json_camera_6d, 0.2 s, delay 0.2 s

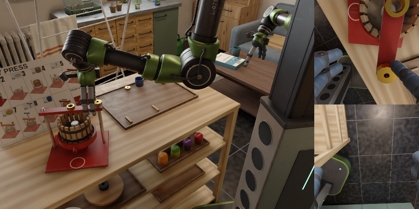R 517 -237 1357, -2 80 60, 77 -37 52, 126, tips 0 -75 146, 12 74 147, -12 74 147. L -227 2 882, 1 88 48, -11 -47 88, 70, tips 0 44 146, 12 -43 146, -12 -43 147. Base. Camera 718, 0 -83 -56
{"right": {"position": [0.517, -0.237, 1.357], "rotation": [-0.639, -0.475, 0.605, 0.769, -0.370, 0.522], "gripper": 0.126, "thumb": [0.000, -0.075, 0.146], "index": [0.012, 0.074, 0.147], "middle": [-0.012, 0.074, 0.147]}, "left": {"position": [-0.227, 0.002, 0.882], "rotation": [-0.994, 0.061, -0.087, -0.106, -0.472, 0.875], "gripper": 0.070, "thumb": [0.000, 0.044, 0.146], "index": [0.012, -0.043, 0.146], "middle": [-0.012, -0.043, 0.147]}, "base": [0.000, 0.000, 0.000]}

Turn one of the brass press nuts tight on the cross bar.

{"right": {"position": [0.518, -0.237, 1.358], "rotation": [-0.639, -0.476, 0.604, 0.769, -0.369, 0.522], "gripper": 0.126, "thumb": [0.000, -0.075, 0.146], "index": [0.012, 0.074, 0.147], "middle": [-0.012, 0.074, 0.147]}, "left": {"position": [-0.192, 0.006, 0.877], "rotation": [-0.995, 0.062, -0.080, -0.100, -0.474, 0.875], "gripper": 0.072, "thumb": [0.000, 0.046, 0.146], "index": [0.012, -0.043, 0.147], "middle": [-0.012, -0.042, 0.147]}, "base": [0.000, 0.000, 0.000]}
